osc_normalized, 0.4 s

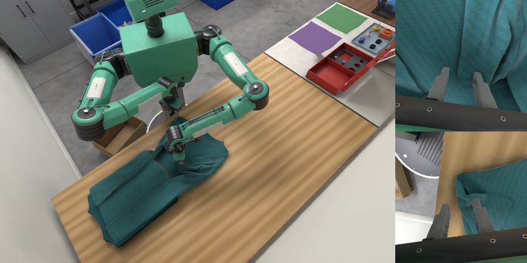R 272 -25 910, -1 -1 -100, 72 70 -1, 36. L 509 -51 862, 0 0 -100, 97 -23 0, 38. Base. Camera 1004 -48 1900, -51 9 -86, 29 95 -7

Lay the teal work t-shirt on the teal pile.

[0.000, 0.000, 0.000, 0.000, 0.000, 0.000, 0.35, -0.001, 0.001, -0.050, 0.000, 0.000, 0.000, 0.31, 0.000, 0.000, 0.000]
